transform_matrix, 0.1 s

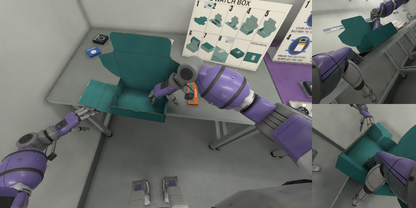R 394 -75 877, -3 -16 -99, 22 96 -16, 96, tips 15 -13 123, 21 105 125, 4 106 126, -12 107 122. L 372 278 810, 40 -53 -75, -45 60 -67, 96, tips 15 12 123, 21 -106 124, 5 -105 126, -12 -107 121. Base. Head -6 60. Camera 101 -7 1389, 50 -5 -87, -10 -99 0
right matrix: -0.975 0.220 -0.027 0.394 0.221 0.962 -0.161 -0.075 -0.009 -0.163 -0.987 0.877; gripper: 0.096; thumb: 0.015 -0.013 0.123; index: 0.021 0.105 0.125; middle: 0.004 0.106 0.126; ring: -0.012 0.107 0.122
left matrix: -0.801 -0.447 0.398 0.372 -0.599 0.598 -0.533 0.278 0.000 -0.666 -0.746 0.810; gripper: 0.096; thumb: 0.015 0.012 0.123; index: 0.021 -0.106 0.124; middle: 0.005 -0.105 0.126; ring: -0.012 -0.107 0.121
base: 0.000 0.000 0.000
head: -0.101 1.050

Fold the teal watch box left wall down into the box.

right matrix: -0.975 0.219 -0.044 0.393 0.224 0.956 -0.191 -0.077 0.000 -0.197 -0.981 0.869; index: 0.021 0.106 0.124; middle: 0.002 0.113 0.125; ring: -0.012 0.107 0.121
left matrix: -0.811 -0.437 0.388 0.380 -0.585 0.599 -0.547 0.276 0.006 -0.671 -0.742 0.824; thumb: 0.015 0.013 0.123; middle: 0.004 -0.108 0.125; ring: -0.013 -0.107 0.122
